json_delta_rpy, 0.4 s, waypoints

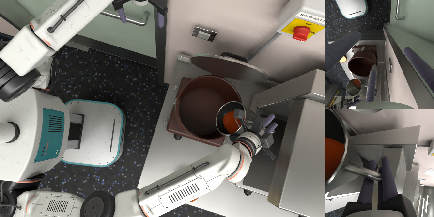R 900 133 450, 64 57 -52, -9 73 68, 19. L 456 419 523, 0 0 -100, 0 100 0, 116. Camera 552 52 1248, -1 10 -99, 99 11 1

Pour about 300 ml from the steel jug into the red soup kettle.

{"right": {"position": {"x": -13.6, "y": 2.1, "z": 1.4}, "rotation": {"roll": -1.4, "pitch": -5.6, "yaw": 0.1}, "grip": 0.00}, "left": {"position": {"x": -1.2, "y": -0.9, "z": 0.7}, "rotation": {"roll": 0.1, "pitch": -0.1, "yaw": 0.0}}}
